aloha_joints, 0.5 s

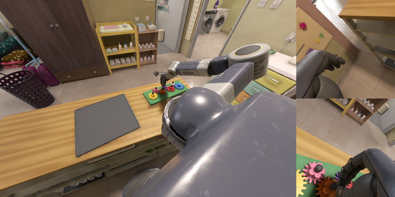R joints 96 103 -119 89 75 -32 49, 388 -607 909, 0 0 -100, 75 -66 0, 10, tips 15 34 124, 24 60 125, 6 59 126, -10 43 56, -22 42 51. L joints 107 4 -62 126 12 -92 -10, 331 410 876, 0 0 -100, -87 -50 0, 96, tips 15 12 123, 21 -106 124, 4 -106 125, -13 -107 122, -28 -104 102. Torso joints 561. Base. Head -50 48. Camera 83 -61 1421, 43 -51 -74, -76 -65 0
[1.873, 0.065, -1.078, 2.207, 0.205, -1.601, -0.179, 1.00, 0.015, 0.012, 0.123, 0.021, -0.106, 0.124, 0.004, -0.106, 0.125, -0.013, -0.107, 0.122, -0.028, -0.104, 0.102, 1.676, 1.806, -2.073, 1.556, 1.306, -0.561, 0.853, 0.11, 0.015, 0.034, 0.124, 0.024, 0.060, 0.125, 0.006, 0.059, 0.126, -0.010, 0.043, 0.056, -0.022, 0.042, 0.051, 0.561, 0.000, 0.000, 0.000, -0.865, 0.835]

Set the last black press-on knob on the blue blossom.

[1.873, 0.064, -1.079, 2.206, 0.203, -1.600, -0.179, 1.00, 0.015, 0.012, 0.123, 0.021, -0.106, 0.124, 0.004, -0.106, 0.125, -0.013, -0.107, 0.122, -0.028, -0.104, 0.102, 1.736, 1.702, -2.027, 1.203, 1.609, -0.586, 0.408, 0.00, 0.016, 0.044, 0.122, 0.023, 0.054, 0.123, 0.006, 0.053, 0.123, -0.010, 0.043, 0.056, -0.021, 0.041, 0.051, 0.562, 0.000, 0.000, 0.000, -0.865, 0.835]
